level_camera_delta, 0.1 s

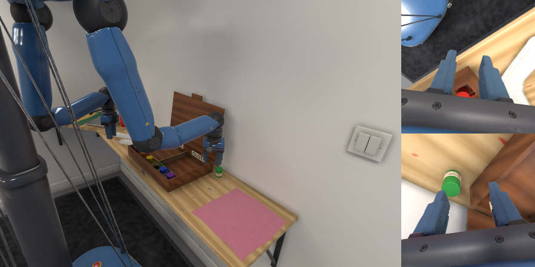R 85 531 888, 4 99 17, -100 2 8, 58. L -458 501 1061, 0 100 0, 8 0 100, 34. Base. Camera 627, 2 40 91, 100 -5 0

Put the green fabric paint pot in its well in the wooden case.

R530509511497486502500 L500500500 B500500500
